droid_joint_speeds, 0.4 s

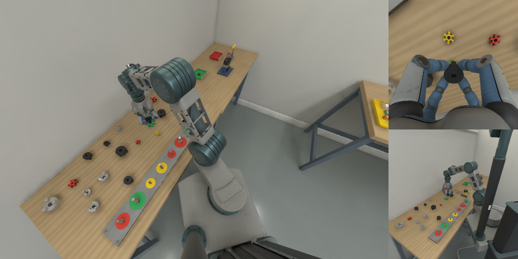R joints -18 -22 23 97 0 60 -25, 529 307 93, 1 0 -100, 43 90 0, 33, tips 0 -25 156, 27 0 157, 0 27 156, -25 0 157. Torso joints 578. Base. Head -12 56. Camera 10 148 688, 54 -12 -83, -21 -98 0

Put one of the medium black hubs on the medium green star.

[0.46, -0.25, -0.67, 0.93, 0.01, -0.27, -0.77, 0.89, 0.000, 0.000, 0.000, 0.000, 0.000, 0.000, 0.000, 0.000, 0.000, 0.000, 0.000, 0.000, 0.000, 0.000, 0.000, 0.000, 0.00, 0.00]
